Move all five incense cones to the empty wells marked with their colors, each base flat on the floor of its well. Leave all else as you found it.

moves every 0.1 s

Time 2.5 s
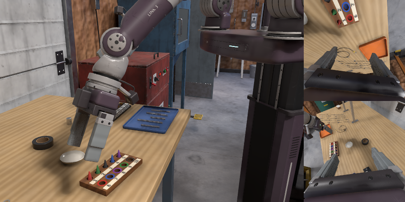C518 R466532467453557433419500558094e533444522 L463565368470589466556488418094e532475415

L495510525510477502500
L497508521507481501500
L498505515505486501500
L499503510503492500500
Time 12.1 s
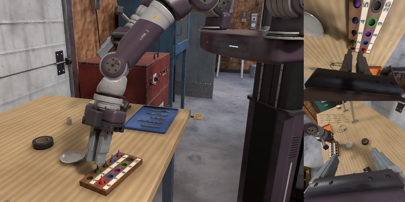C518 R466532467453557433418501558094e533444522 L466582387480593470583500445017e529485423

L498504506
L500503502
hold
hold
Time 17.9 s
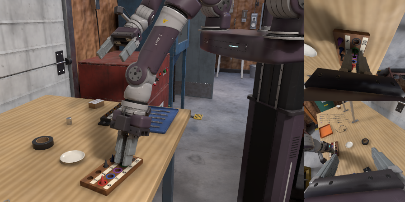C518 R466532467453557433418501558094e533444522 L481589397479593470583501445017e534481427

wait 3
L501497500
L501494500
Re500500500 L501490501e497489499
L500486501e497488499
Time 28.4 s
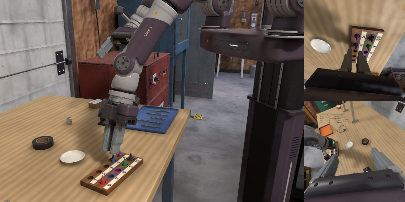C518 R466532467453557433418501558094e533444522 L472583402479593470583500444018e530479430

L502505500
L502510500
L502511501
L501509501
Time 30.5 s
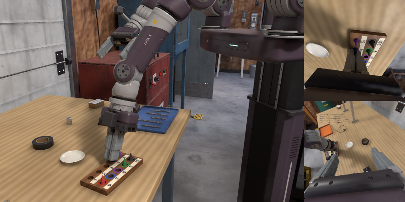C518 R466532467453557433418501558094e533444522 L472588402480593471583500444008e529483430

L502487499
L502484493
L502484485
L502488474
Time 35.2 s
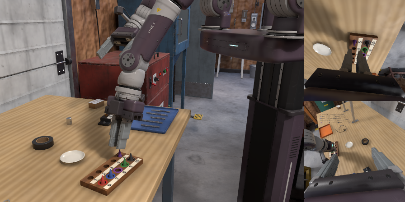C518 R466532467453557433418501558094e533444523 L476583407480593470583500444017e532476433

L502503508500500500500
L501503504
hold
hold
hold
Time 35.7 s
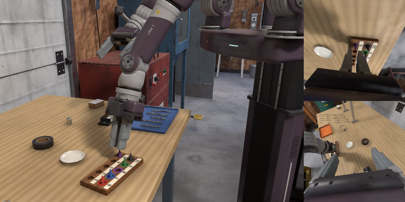C518 R466532467453557433418501558094e533444523 L476584409480593470583500444017e532477434

L502505500
L502510501
L501511501
L500509500
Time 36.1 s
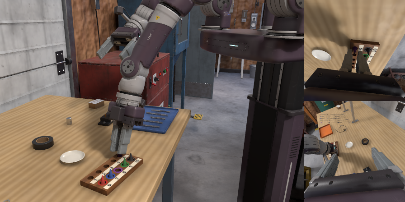C518 R466532467453557433418501558094e533444523 L476588409480593470583500444017e531480434

L501506500
L502503500
hold
hold
L501499500500500500497
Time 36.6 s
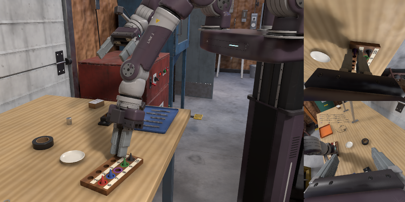C518 R466532467453557433418501558094e533444523 L476589409480593470583500444017e531482434

hold
L501499500500500500497
hold
L501499501500500500497
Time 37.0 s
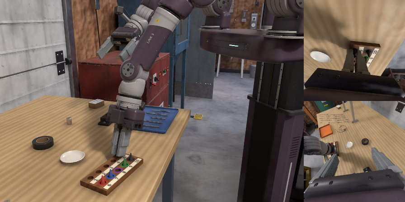C518 R466532467453557433418501558094e533444523 L476589409480593470583500444011e531482434

hold
hold
hold
L501497500
L501494500500500501496
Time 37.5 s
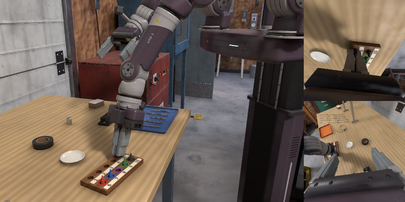C518 R466532467453557433418501558094e533444523 L476589409480593470583500444008e531482434

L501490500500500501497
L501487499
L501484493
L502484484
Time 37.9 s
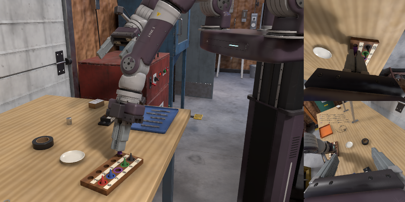C518 R466532467453557433418501558094e533444523 L476584408479593470583501444008e532477434

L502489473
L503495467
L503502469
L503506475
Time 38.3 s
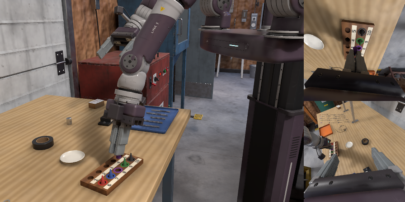C518 R466532467453557433418501558094e533444523 L477582397479593471583500444008e532476426

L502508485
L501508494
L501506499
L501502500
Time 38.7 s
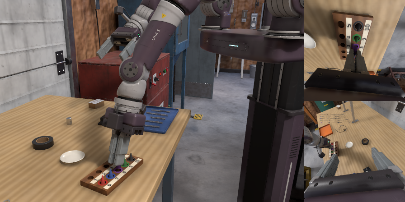C518 R466532467453557433418501558094e533444523 L477586391479593470583500444008e532479424

L501501501
hold
hold
hold
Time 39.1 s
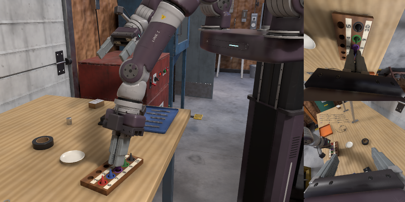C518 R466532467453557433418501558094e533444523 L477586391479593470583500444008e532480424

L501498500496500502500
L501497500492500504500
L501497501490500506500
L501497501491500506500
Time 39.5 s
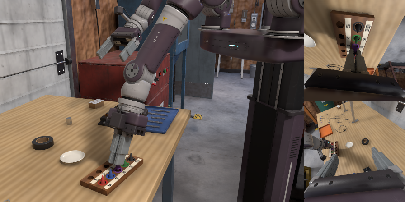C518 R466532467453557433418501558094e533444523 L477585391475589462583499444008e535482427

L501498501494500504500
hold
hold
hold
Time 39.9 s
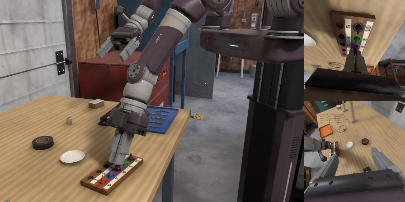C518 R465532467453557433418501558094e533444523 L477585391472586457583499444008e538484429

hold
hold
L502501500
L502504500
L501505500
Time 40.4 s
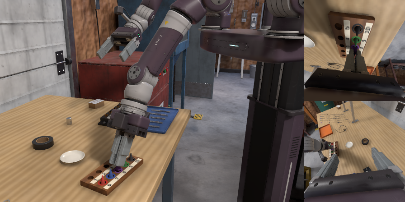C518 R466532467453557433418501558094e533444523 L477587391472586457583499444008e538485429

L500503500
L501502500
L502502500
L502503500
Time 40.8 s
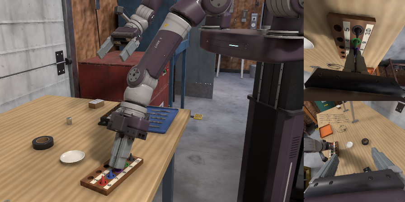C518 R466532467453557433418501558094e533444523 L477588391472586457583499444008e538486429

L501504500
hold
hold
L501500501500500500509
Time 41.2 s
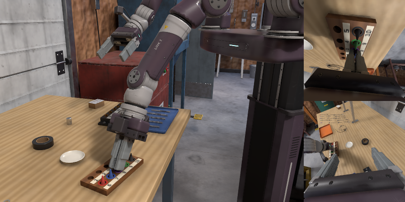C518 R466532467453557433418501558094e533444523 L477589391472586457583499444008e538488429

hold
hold
L501499500
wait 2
L501497500
L501494500
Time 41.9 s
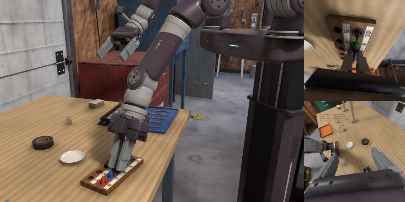C518 R466532467453557433418501558094e533444523 L477589391472586457583499444017e538488429

L501490500
L501487501
L502481502499500501500
L504475505497500502500
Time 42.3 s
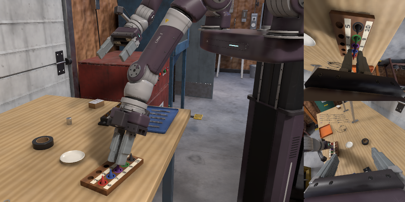C518 R465532467453557433418501558094e533444523 L477584391471586457583499444017e539483429

L510473513495500503500
L516475523495500503540
L521479530495500503540
Re500500500 L523484533496500503540e519483522
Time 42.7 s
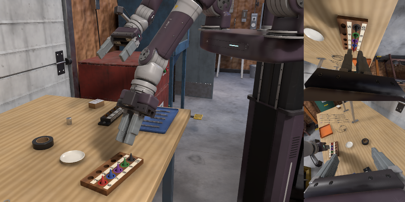C518 R466532467453557433418501558094e533444523 L483573399467581451583500444017e548475437

L522490530496500503540
L518494525496500503540
L514497518495500503540
L509497512495500503540
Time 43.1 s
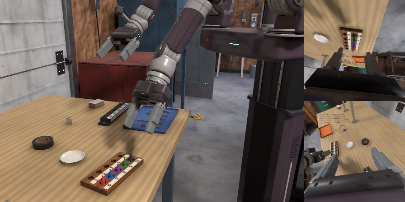C518 R466532467453557433418501558094e533445523 L490570410463576447582500443062e555472444

L505498507497500502532
hold
hold
hold
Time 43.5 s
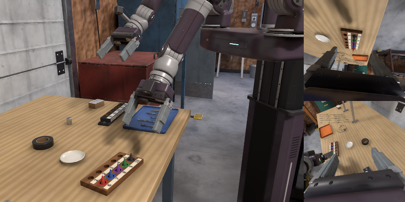C518 R466532467453557433418501558094e533444523 L491570412462574445582500443094e555472446

hold
hold
hold
hold
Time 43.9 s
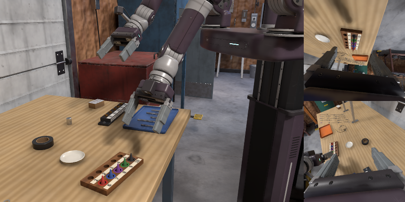C518 R466532467453557433418501558094e533444523 L491570412462574445582500443094e555472446

hold
hold
hold
hold
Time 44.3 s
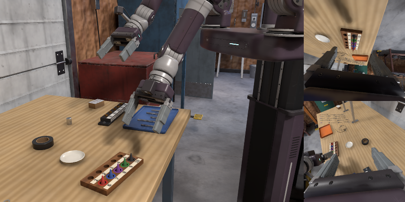C518 R466532467453557433418501558094e533444523 L491570412462574445582500443094e555472446

done
